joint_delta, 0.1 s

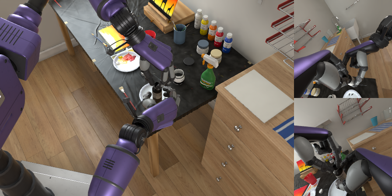R joints 69 -2 -77 80 51 -30 84, 670 456 206, -34 82 -47, 92 38 0, 55, tips 27 42 217, 41 124 219, 11 124 219, -17 71 113, -37 69 102. L joints -20 112 26 126 80 -49 47, 665 468 274, 0 0 -100, -99 17 0, 12, tips 26 -60 218, 42 -96 220, 11 -101 219, -18 -75 98, -39 -74 89. Torso joints 402. Camera 865 -407 1339, -17 58 -80, 97 22 -5

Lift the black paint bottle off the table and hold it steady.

R510496484496488508525495t500502501i500496501m500496501r500500502l501499502 L500500500499502500499488t503487496i498508497m500505498r500500500l501500500
